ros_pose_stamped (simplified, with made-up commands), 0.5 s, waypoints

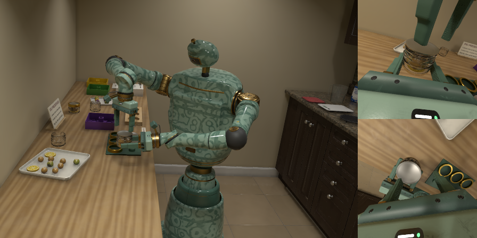R 528 -144 1062, 0 -1 -100, -12 -99 1, 80. L 544 -125 995, 61 -78 -12, -78 -62 1, 63. Base. Camera 1626 759 1596, -82 -47 -32, -52 85 10
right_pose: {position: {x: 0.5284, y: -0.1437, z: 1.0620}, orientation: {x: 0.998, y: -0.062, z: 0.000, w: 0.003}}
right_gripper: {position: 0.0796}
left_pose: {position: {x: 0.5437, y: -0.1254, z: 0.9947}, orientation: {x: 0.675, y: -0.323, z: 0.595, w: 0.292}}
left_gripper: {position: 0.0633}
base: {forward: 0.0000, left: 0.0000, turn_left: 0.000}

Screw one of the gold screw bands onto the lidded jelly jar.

right_pose: {position: {x: 0.4723, y: -0.2188, z: 1.0655}, orientation: {x: 0.972, y: 0.233, z: -0.001, w: 0.003}}
left_pose: {position: {x: 0.5439, y: -0.1255, z: 0.9948}, orientation: {x: 0.674, y: -0.323, z: 0.596, w: 0.292}}
left_gripper: {position: 0.0534}
base: {forward: 0.0001, left: -0.0001, turn_left: 0.000}
